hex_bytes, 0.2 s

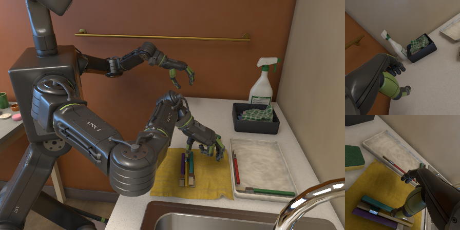R 105 513 699, 3 100 0, 99 -3 -11, 83, tips 15 -2 124, 24 95 125, 7 96 125, -10 40 66, -22 39 60. L 58 416 1111, 35 94 0, -94 35 1, 41, tips 15 -19 124, 21 -75 125, 4 -75 125, -13 -76 122, -28 -77 109. Base. Camera 1483, 0 46 89, 100 0 0

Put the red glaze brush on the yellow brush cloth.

82987980F80080080023880080080080080080080080080080080080080080080080080080080080080092F800800800800800800800800800800800800800800800800800800
